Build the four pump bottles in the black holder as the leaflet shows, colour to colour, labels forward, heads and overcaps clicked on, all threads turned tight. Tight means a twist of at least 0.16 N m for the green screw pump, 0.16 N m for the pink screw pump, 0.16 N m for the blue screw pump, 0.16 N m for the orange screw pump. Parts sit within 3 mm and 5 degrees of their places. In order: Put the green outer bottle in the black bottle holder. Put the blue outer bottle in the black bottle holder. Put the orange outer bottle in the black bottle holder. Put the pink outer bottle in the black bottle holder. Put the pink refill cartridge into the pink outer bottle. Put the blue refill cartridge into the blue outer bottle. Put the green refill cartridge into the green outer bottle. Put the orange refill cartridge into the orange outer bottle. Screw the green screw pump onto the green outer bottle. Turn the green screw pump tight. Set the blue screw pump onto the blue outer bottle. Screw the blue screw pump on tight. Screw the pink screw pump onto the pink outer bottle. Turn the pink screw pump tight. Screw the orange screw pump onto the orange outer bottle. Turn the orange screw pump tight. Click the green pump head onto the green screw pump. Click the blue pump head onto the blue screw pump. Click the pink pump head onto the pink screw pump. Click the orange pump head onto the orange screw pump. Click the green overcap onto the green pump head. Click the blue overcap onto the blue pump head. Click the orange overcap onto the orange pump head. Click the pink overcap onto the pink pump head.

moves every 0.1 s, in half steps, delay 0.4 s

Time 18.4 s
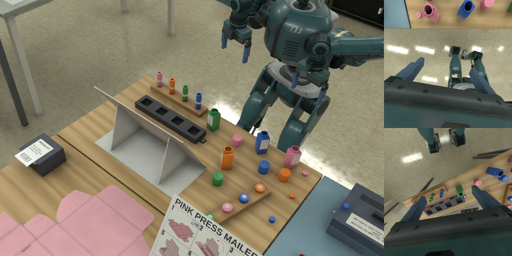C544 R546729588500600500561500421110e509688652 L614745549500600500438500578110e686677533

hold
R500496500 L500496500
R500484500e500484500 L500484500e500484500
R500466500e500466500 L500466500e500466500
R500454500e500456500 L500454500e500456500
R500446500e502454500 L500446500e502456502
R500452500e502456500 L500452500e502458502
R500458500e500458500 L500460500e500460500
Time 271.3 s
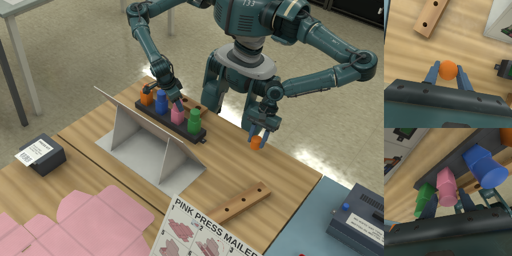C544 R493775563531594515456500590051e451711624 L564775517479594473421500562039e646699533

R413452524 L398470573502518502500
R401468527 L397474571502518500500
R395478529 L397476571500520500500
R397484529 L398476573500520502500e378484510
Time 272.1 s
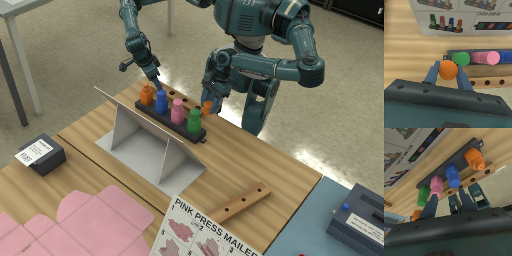C544 R466753570531594515456500590051e442699637 L517762549472594480443500582039e590694520

L398488573500516502500
L398494573500516500500
L398500573500516500500
L399510571502514502500
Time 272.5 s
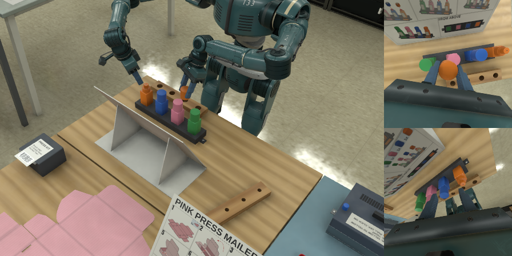C544 R452751574531594515456500590051e440698640 L497758563470594484453501588039e571693525

L407522567500512502500
L430536550500510502500
L457544528500508502500
L480530509500506502500
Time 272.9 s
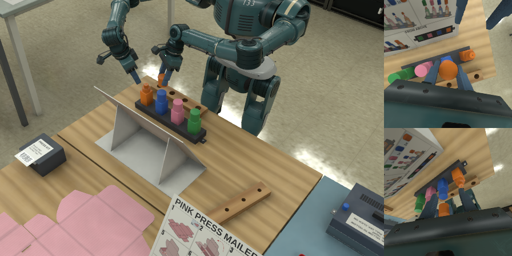C544 R451751574531594515456500590051e440698641 L472757582469594488466501594039e545695543

hold
R500500500
hold
hold
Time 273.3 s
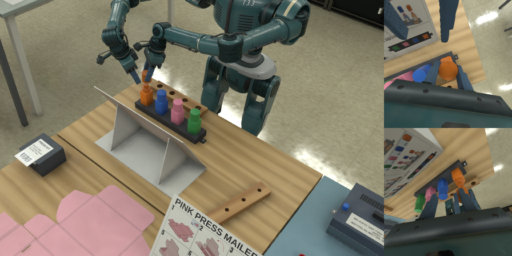C544 R451751574531594515456500590051e440698641 L459763591468594490471500596039e537699553

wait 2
L502510500
L502520500
L502526500
L500530500
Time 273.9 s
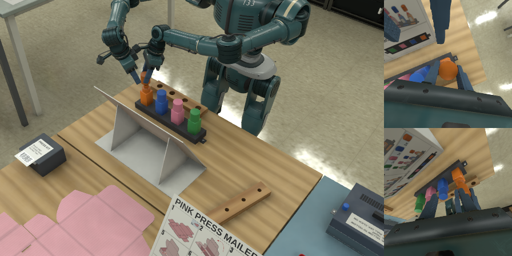C544 R451751574531594515456500590051e440698641 L459765591467594491473500596039e537700553

L500530500
L500526500
L500522500
L500520500
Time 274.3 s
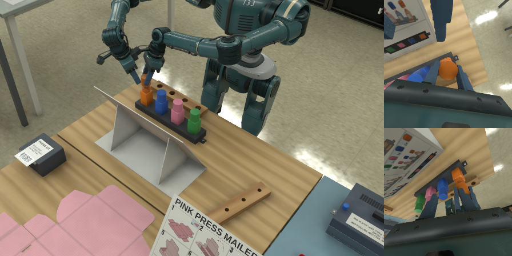C544 R451751574531594515456500590051e440698641 L459768591467594491473500596039e537702553

L498520500
L498520500
L498518500
hold
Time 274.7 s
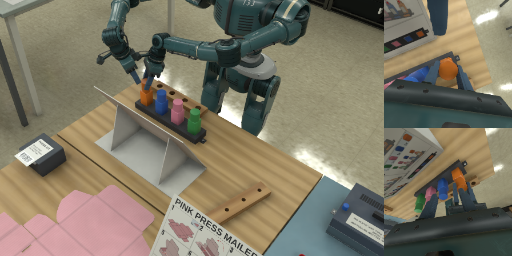C544 R451751574531594515456500590051e440698641 L459774591467594491473500596039e537705554

L500502500
L502490500
L502488500
hold
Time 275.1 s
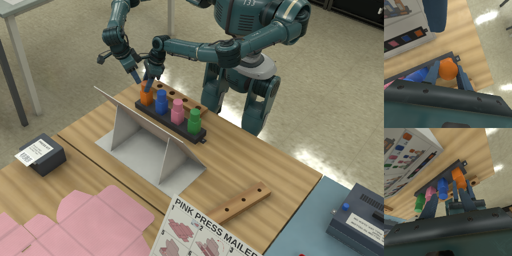C544 R451751574531594515456500590051e440698641 L459776591467594491473500596039e537706555

L500496500
hold
hold
hold
